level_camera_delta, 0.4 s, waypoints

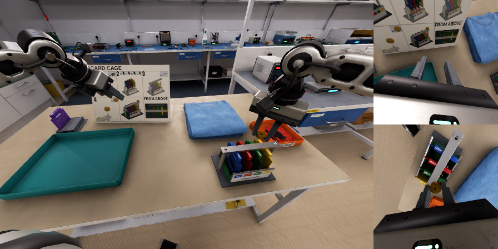R 232 270 275, 0 100 0, -76 0 65, 27. L -270 218 429, 21 81 55, 94 0 -35, 44. Base. Head 16 40. Camera 443, 0 64 76, 100 0 0

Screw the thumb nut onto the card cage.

R558501500500470500474 L500500500 B500500500 E500500
